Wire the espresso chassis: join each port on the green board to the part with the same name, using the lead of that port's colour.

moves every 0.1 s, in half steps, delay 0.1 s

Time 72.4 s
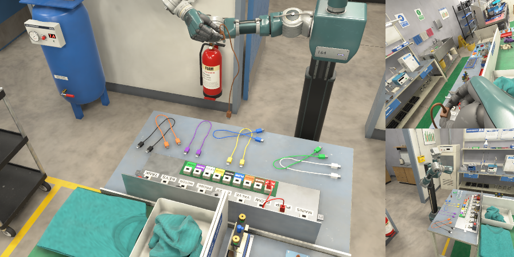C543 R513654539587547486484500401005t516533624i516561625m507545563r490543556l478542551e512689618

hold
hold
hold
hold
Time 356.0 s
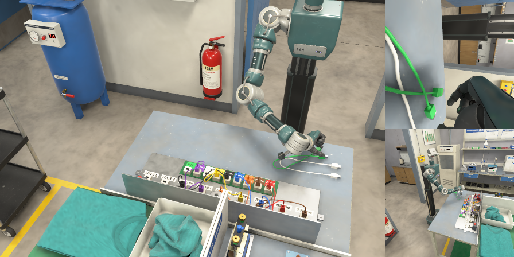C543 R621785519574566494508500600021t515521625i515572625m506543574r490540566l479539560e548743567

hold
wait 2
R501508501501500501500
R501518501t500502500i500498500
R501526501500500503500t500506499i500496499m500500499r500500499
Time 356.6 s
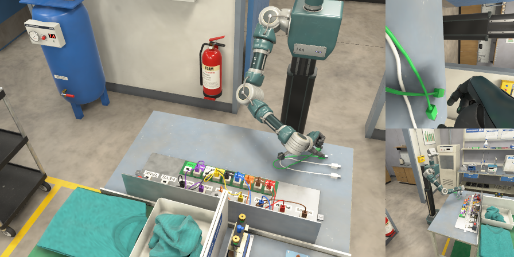C543 R621787519574567494509500600021t515522624i515572625m506543574r490540566l479539560e549744567

R503528500t500502500i500498500m500501500
R503524500
R501518501t499500500i500500501m500500501
R501512501t500502500i500498500m500499500
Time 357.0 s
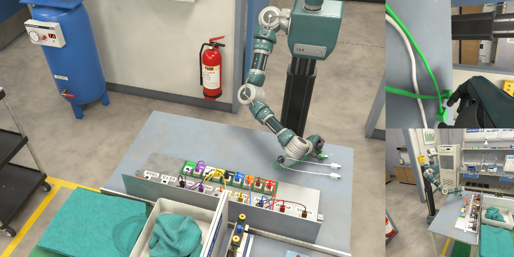C543 R621792519574567494509500600018t515524624i515570625m506544574r490540566l479539559e550744567

R500510503t500508499i501493499m500500498r500500499l500500499
Rt501512497i502489497m500500497r500500497l500500497
Rt500499500i501500500m500500501r500500501l500500501
Rt500500501i500499501m500500502l500500501
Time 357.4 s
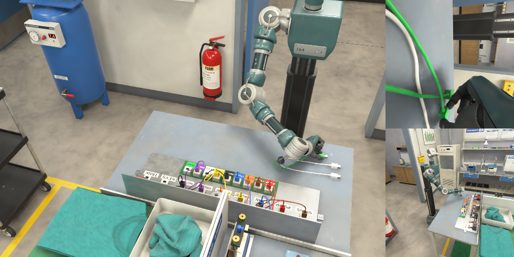C543 R621792519574567494509500600006t515532623i515564624m506543572r490540564l479539558e550744567

Rt500498501i500501501r500500502
Rt500506499i501495499m500501498r500500498l500501498
Rt501512497i502488497m500500497r500500497l501500497
Rm500500497r500500497l501501497
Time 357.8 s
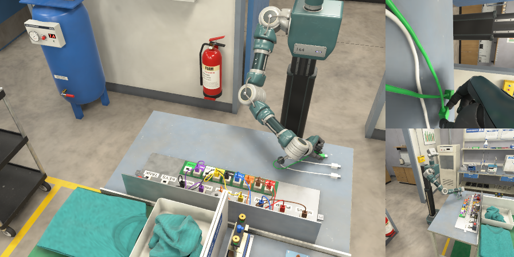C543 R621792519574567494509500600006t515532624i515563624m506544573r490540565l478539558e550744567

Rm500500497r500500497l501501498
Rt501510497m500500497r500500497l501500498
Ri502490497m500500497r500500497l500500498
Rm500500497r500500497l500500498
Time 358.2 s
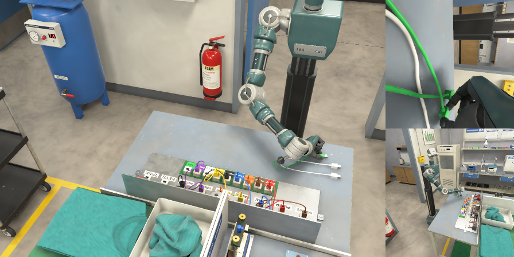C543 R621792519574567494509500600004t515533623i515562625m506544569r490540561l479540555e550744567

Rm500500497l500500498
Rm500500497r500501497l500501498
R499492501t501511497i502489497m500500497l500501498
R496468501m500501498
R483432502501506504500t501512497m500501498r500501499l500501499
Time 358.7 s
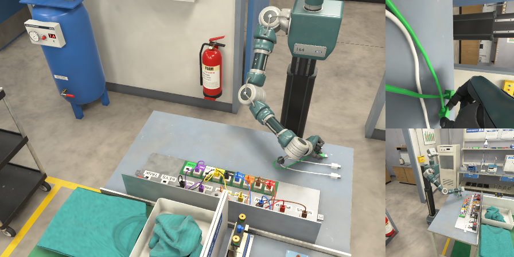C543 R621792519573568494509500600004t515533623i516562625m507544565r490541558l479541552e550744567

R467396503501514510500t501507498i501492498l500501499e429464500
R446380503503530519500t500503499i500496499r499501499e406450504
R432380503509546530500t500505499i500494498r499501500e403448513
R426392502514556536500t501507498i501492497
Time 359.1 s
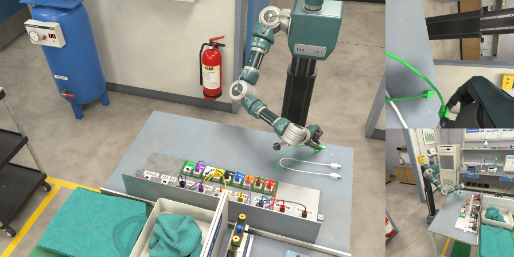C543 R614774518567573487519500598005t516533624i516562625m507545563r490542557l478542551e538738567

R429402500518562538500t501509497i502491497r500501500
R432412497524566538500t501511497i502491497r500501499
R436416496528566537500t501512497i502489497
R439420493532566533500t501512496
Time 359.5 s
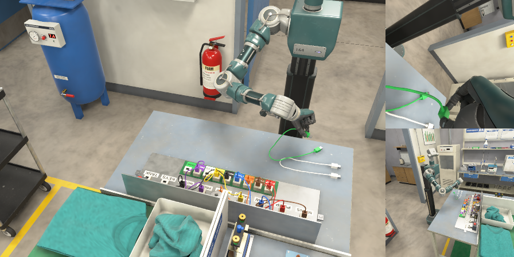C543 R598754517537589474558500582005t516533624i516561625m507545563r490543556l478542551e523729570

R445420490537566529500t501512496i501488496
R451418488540566523500t501508498i501492498
R455416487542566519500t500503499i500495499
R462414486545566516500t500504499m500500501r500500501l500499501e485440484
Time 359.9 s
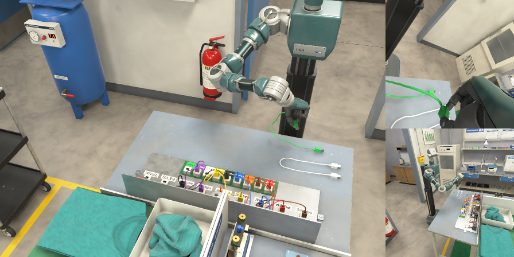C543 R583736515505599491591499542005t516534624i516562625m507545563r490543556l478542551e516714567

R472414485546566512500m500500502e491440481
R481418485548564505500r500499501e495448483
R487424485548564499500
R489430488551562494500
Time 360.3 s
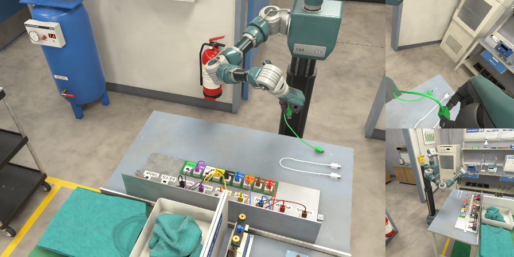C543 R577721513500598519600499502005t515533624i515562625m507544564r490543557l478541552e515705564

R491432490550562490500
R492434491547562484500
R493436495543564479500
R493436498541564474500
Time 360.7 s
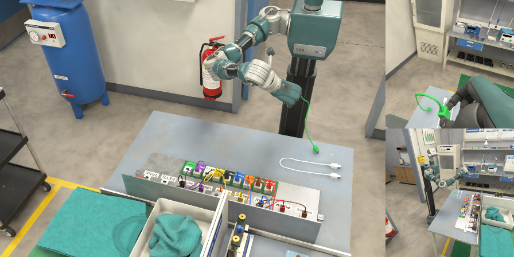C543 R576707512522586547591499459005t515533624i515562625m507544564r490542557l478541552e513700564

R491434502537564469500
R488432505533564468500
R488428511527566464500
R479416519520568468500
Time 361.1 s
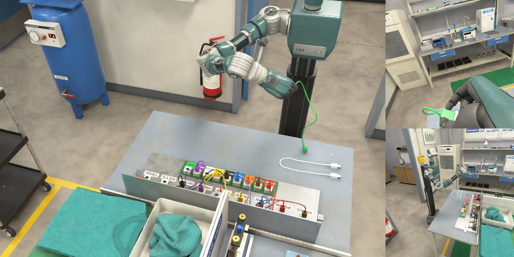C543 R574691511564561546559499419005t515533624i515562625m507544564r490542557l478541552e503702578

R467402532512570475500t501506499i501493498r500500501l501500501
R450396546505568487500t500504499i500496499
R434402558500562500500t500503499i501497499r500501500l501500500
R419416563500554508500t499499502i500501502m500499510r500498508l501498507
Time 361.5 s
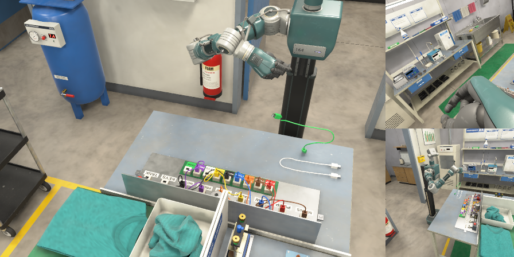C543 R568673516586548518520500402000t516538623i516556624m507544564r490542558l478541552e495697594

R443452544501532507500t499499502
R478484517t499500502i499500502l500499506
Rt500504500i500496500
R507500496500500500500t500506500i500494500
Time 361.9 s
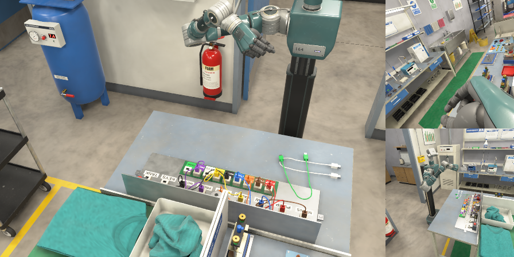C543 R556662524585552496495500400000t515538625i516557626m507543574r490540565l479539559e490689609

Rt500503499i500496499
Rt501508497i502491497m500500498r500500499l501500499
Rt501512495i502487495m500500497r500500497l501500497
Rt501505499i501495499m500500497
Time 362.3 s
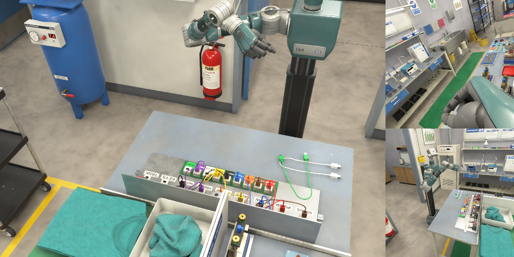C543 R557662523585552495495500400000t515541624i516553626m507543574r490540566l479539559e490689609

Rt500504499m500500497r500500497l500500497
Ri501496499m500500497r500500497 B499503500
Rm500500497r500501498l500501498 B497510500
R506498503 B495521500
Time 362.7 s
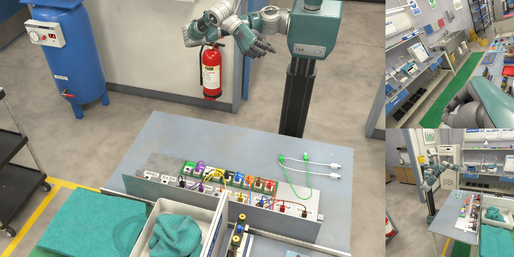C543 R556662523585552496495500400000t515542624i517553626m507544570r490540562l479539556e490690609

Rr500501499 B493531500
B490541500
B488549501
B486556501
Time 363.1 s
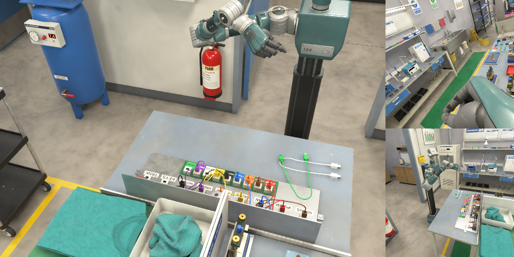C543 R568662522585552496495500400000t515542624i517553626m507544568r490541560l479540555e502689608

Rt500504498 B485562500
B483566500
B483569500
Ri501497499 B482570500
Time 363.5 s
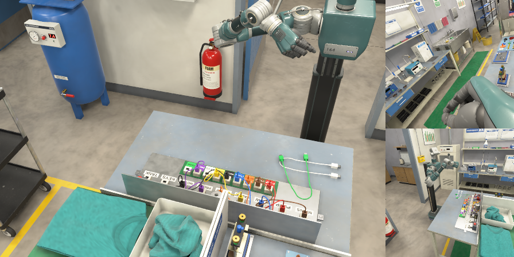C543 R597662519585552496495500400000t515541624i517553626m507544568r490541560l479540555e534689605

B483571500
B483570500
B484567501
B484563500
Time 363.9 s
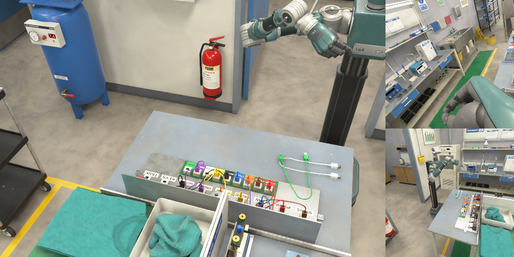C543 R623662517585552496495500400000t515541624i517553626m507544568r490541560l479540555e557689603

B486557500
Rt500503499 B488550500
B490542501
B492533500
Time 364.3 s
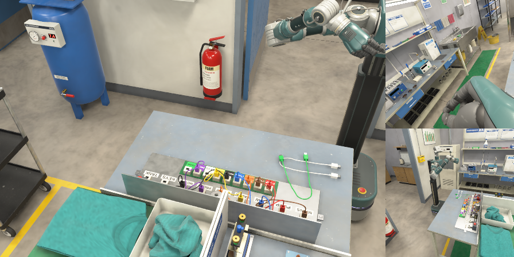C543 R648662515585552496495500400000t515541624i517553626m507544568r490541560l479540555e581690601

B494524500
B496514500
hold
hold
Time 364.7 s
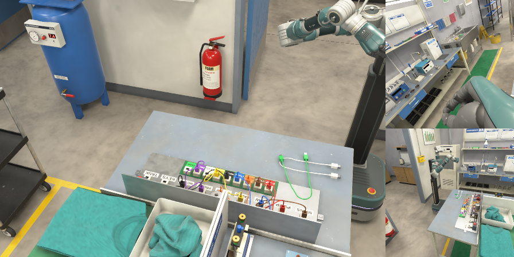C543 R659662514585552496495500400000t515541624i518553626m507544568r490541560l479540555e592690600

hold
hold
hold
hold
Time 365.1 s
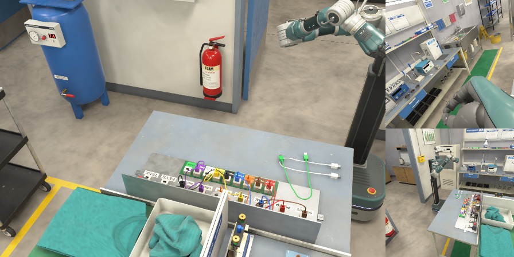C543 R658662514586552496495500400000t515541624i518553626m507544568r490541560l479540555e592690600

hold
hold
hold
R494484503508508503500t500502499i500498499
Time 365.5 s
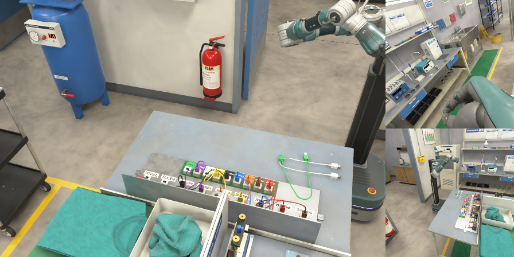C543 R659662514585552496495500400000t515541624i518553626m507544568r490541560l479540555e592689599

R481478503518516508500t500494500i499506500m500500502r500500502l500500502
R457514504528526516500t500484501i498516501m500500505l500499504
R436568504534532520500t500480500i498520500m500500506
R428602504538534525500r500500502l501499503
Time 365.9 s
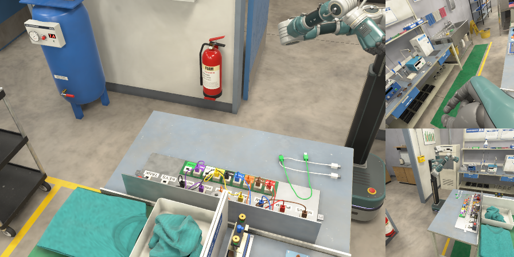C543 R654661514582557494485510402000t515536624i517558626m507543570r490541562l478540556e592686599

R432612502541534528500r500500502
R442616499541532530500t500497500r500500502
R448616499540532532500r500500502
R449618500538530536500
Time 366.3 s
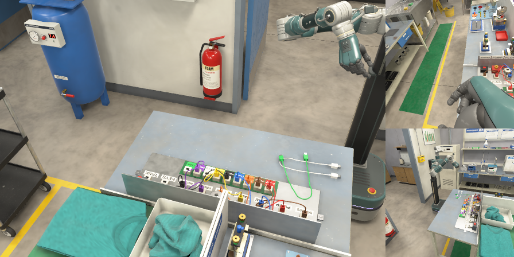C543 R639684514569572494459531414023t515521624i515573626m507543574r490541564l479539559e592686605

R449618500536528537500t500501500
R450618499536528537500i500499500e502510479
R455620498535530539500e504514469
R456622499533532540500e508520461
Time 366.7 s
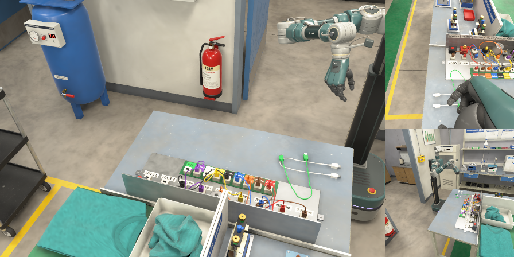C543 R627709515549587503435539435023t515521624i515573626m507543574r490541565l479539559e592688602

R458624498532532541500e509530457
R458622498528534540500e512530454
R460624498525536539500
R462628500521540538500
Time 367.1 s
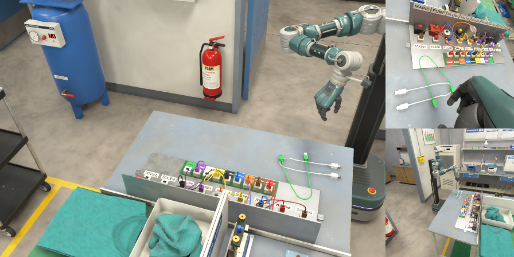C543 R616738515522596517411527464022t515521624i515573626m507543574r490541565l479539559e595695591

R465628500515544535500
R467630500508548530500
R470628500504548526500e529554460
R477614502501540518500e527550470
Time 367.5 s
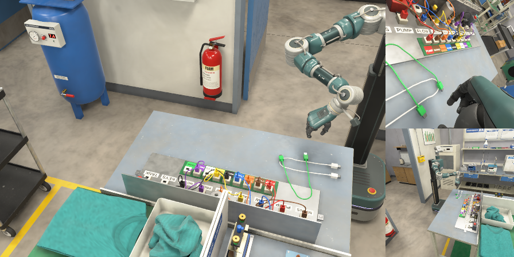C543 R607764515506597523400507496022t515521624i515573626m507543574r490541565l479539559e600706581

R484592501497528511500e521538481
R491566502497514506500
R497544503
R501520501499500501500
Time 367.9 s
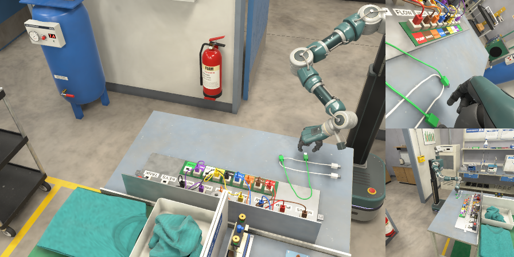C543 R604781515503598521401500512022t515521624i515573626m507543574r490541565l479539559e603711578

R503506500
hold
hold
R507514505
R510530508500502500500t500502501i499498500
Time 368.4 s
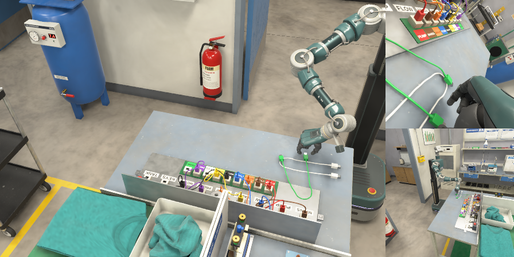C543 R604784515503598521401500512022t515521624i515573626m507543574r490541565l479539559e604713578

R510536508t500502500i500496499
R506530503t501507499i501491498m500500498r500500499l500500499
R503524503t500501500i500499500m499500500r500500501l500500501
R503516503t500501500i500500501l500500501
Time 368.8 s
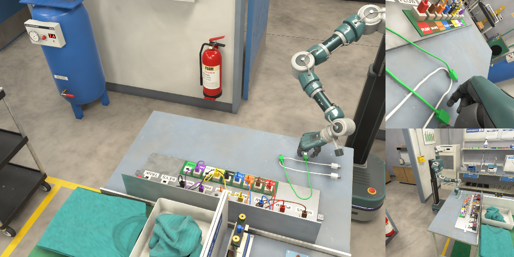C543 R605790516503598521401500513017t515524624i515568625m507543574r490541565l479539559e605716578

R504510502t500501500i500500501m500500501r500500501l500501500
R503506500t500507499i500493499m500500498r500500498l500500498
Rt500500501i499500500m500500501r500499500l500500499
Rt500499501m500500501
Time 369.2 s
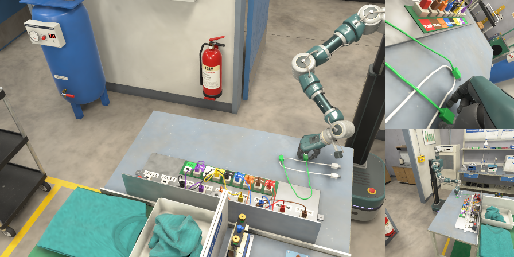C543 R605793516503598521401500513014t515527624i515568626m506543573r490541566l479539559e606717578

Ri500502500r500500501l500500501
Rt500504500i500495500
Rt500505500
hold
Rt500505500i501493500
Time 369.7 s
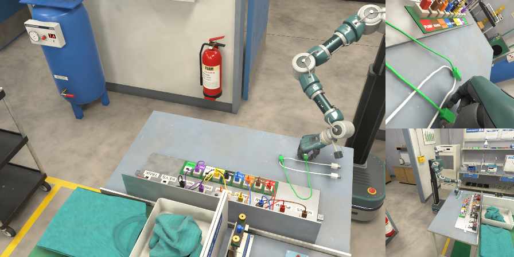C543 R605793516502598521401500513009t515531624i515566626m506543574r490540566l478539559e606717578

Rt500504500i501492500
R506502503t500504500i501492499
Rt500501500
Rt500505498i502489497m500500499r500500499
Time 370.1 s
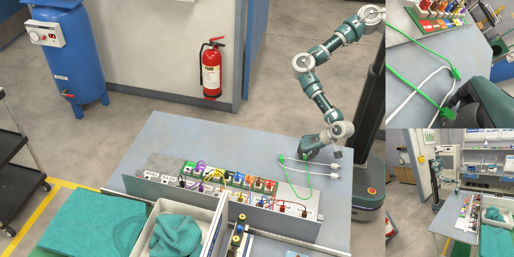C543 R605793516502598521401499513005t515534625i515564627m506543574r490540566l478539560e606717578

Rt501510496i503485495m500500497r500500497l501500497
Rt501514495i503483494
Rm500500497r500500497
Ri502484495m500500497r500500497l501500497
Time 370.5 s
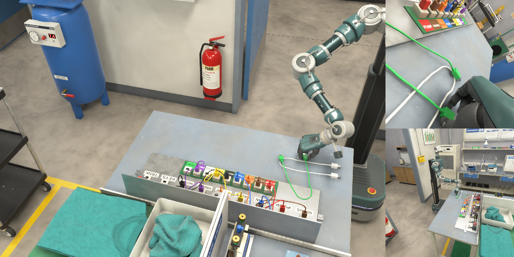C543 R605793516502598521401499513004t515534624i516562626m506544572r490540564l479539557e606717578

Rm500500497
Rm500500497r500500497
Rm500500497r499500497l500500498
R503498503t501510497i502486496m500500497l500500498
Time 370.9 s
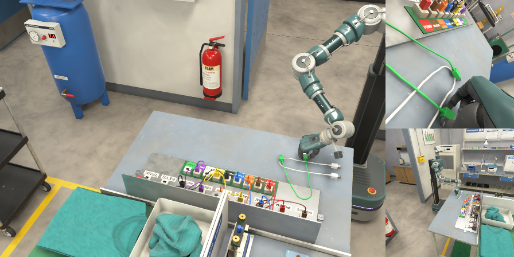C543 R605793516502598521401499513004t515534624i515562626m506544569r491540560l480539555e606717578

R501490504t501509498i502488497m500500497r500501498l500501498
R494480511501492499500t501508498i502490497m500500497r500501498
R484472518503478500500t501505499i501493498m500501498r500502499
R472474526504458502500i501494498m500500501r499502500l500501501
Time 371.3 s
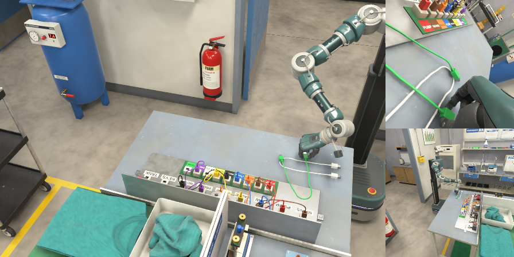C543 R604791517502598521401500511005t515533625i516561626m507544565r490541558l479540552e605716579

R467482530507440502500m500500502r500501502e464462559
R467494532507430502500m500500503l500500502e466460566
R469506531507428502500
R473514527506436503500
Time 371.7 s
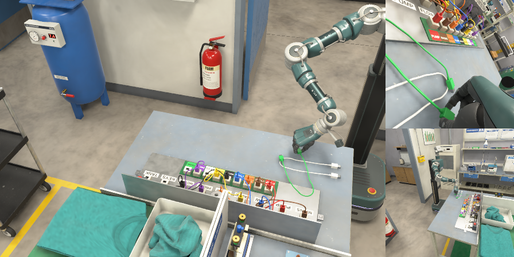C543 R597788522493597525403500474005t516532625i516562626m507544566r490542559l479541553e598709590

R479520522506452503500
R488522514503472503500
R495518507
R501510501503498503500
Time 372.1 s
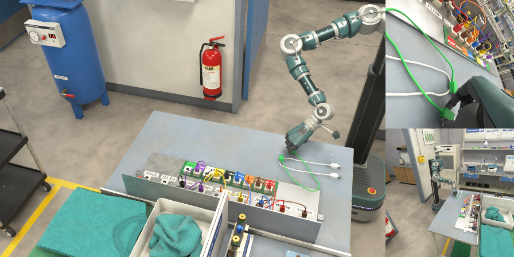C543 R592792527483596524418500442005t516532625i516561626m507544567r490542559l479540554e595706600

R504506499511500509500
R506506497523500517500r500499501
R506508495537500526500
R506510495545502532500e533526414
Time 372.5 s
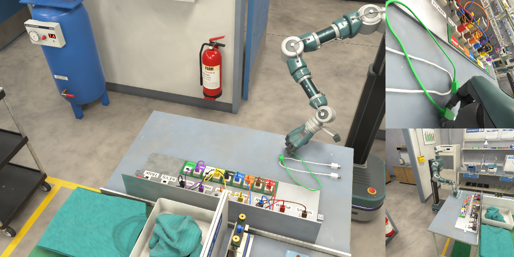C543 R592793527477592531419500441005t516533625i516562626m507544567r490542560l479540554e597708596

R507512496548502535500e540528410
R507512499542500532500
R506510500533500524500t502507498
R503506503522502515500
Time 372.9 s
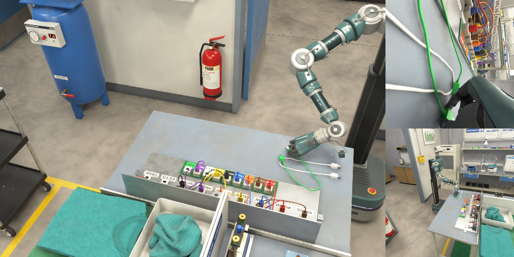C543 R592793526459572556419500441006t515532625i516561626m507544567r490541560l479540554e604713579

hold
hold
hold
Rt503513496i501491498r499501499
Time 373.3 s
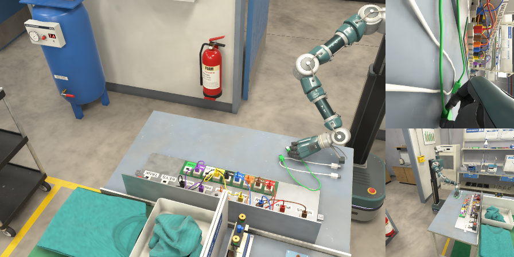C543 R592793526455563563419500441005t515532625i516561626m507544567r490541560l479540554e607715574

R503498503t503518494i502487496m500500498r499501498l500501499
R503484503i502486496m500500497l500501498
R503460500500498500500i502485495r500501497
R506428495500494500500t502511497i502489497m500501497l500501498
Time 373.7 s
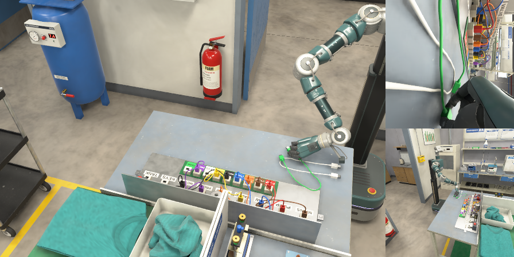C543 R592793526455563563419500441004t516534624i516562626m507544566r490542559l478541553e606715575

R509402489500486500500t501507498i501492498m500500499e474448516
R514392482497472500500l501500500e469438523
R515392478497458500500m500500501r500500501
R517394474497446497500t500509497i501490497
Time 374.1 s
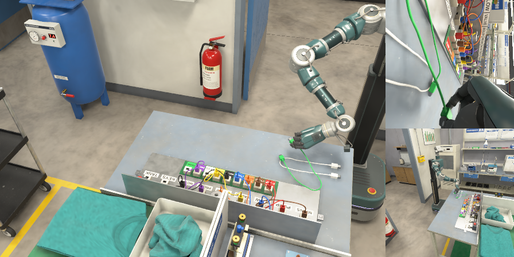C543 R593775524449564557426500433005t517534624i515562626m507545564r490542557l478542552e601706578

R518394473497438497500t501511497i502489497r500501500
R520394471497434497500t501512496i502487496m500500499r500501499l500500499
R517396471499434496500t501514496i502486496
R516396470499438496500t501515495i502484495r500500499e479448575
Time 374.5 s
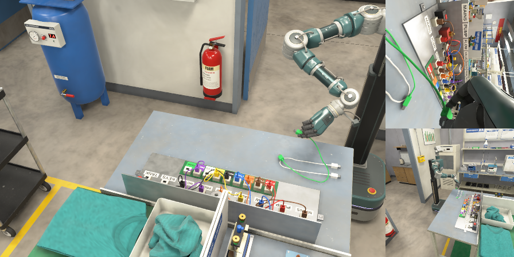C543 R596754517432566530459500409004t517534624i515562626m507545564r490543557l479542552e595694590

R514396471499444496500i503484495e487452566
R516394472499454496500t501515495e492462553
R513394475499464496500e495468539
R511392479499472499500
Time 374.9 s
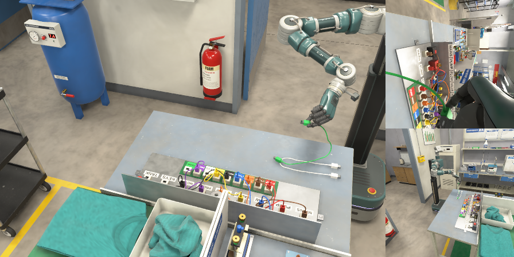C543 R598733509427569502498500400004t517534624i516562626m507545563r490543556l478542551e592685603

R508392485499478499500
R508390490500480500500t500513496i501486495
R505388493501482499500t500508498i501490497
R503388497501484499500t500507498i501492498
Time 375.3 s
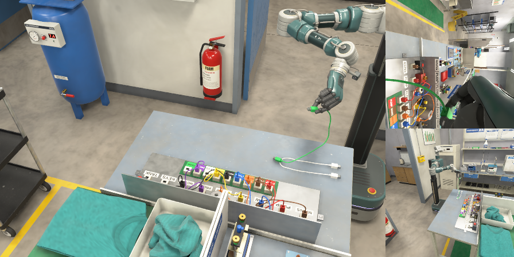C543 R600711505429570489515500401004t516534624i516562626m507545563r490543556l478542551e591679607

R503390500499486499500m500500501r500500501l500500501e504470504
R503390503499488499500e504470502
R504390504500492500500r500499501e504466496
R503404506m500500501e505470487
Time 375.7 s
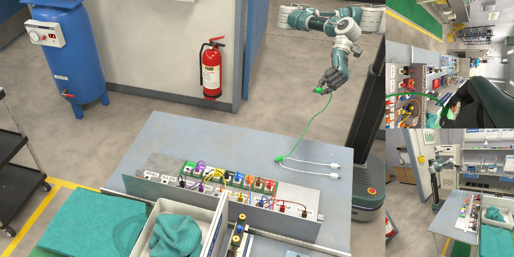C543 R600689504432571482526500403005t516534624i516562626m507545564r490543557l478542552e592673608

R504422504
R503446503500500500500
R503460503
R503480503
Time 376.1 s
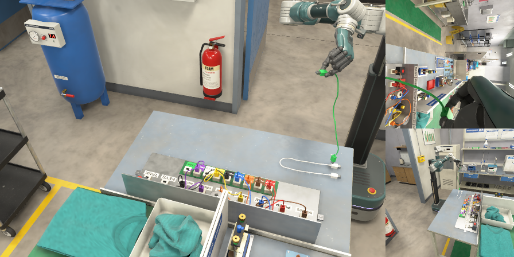C543 R600673504432571481527500404005t516534624i516562626m507545565r490542558l478542552e593668605

hold
hold
hold
hold
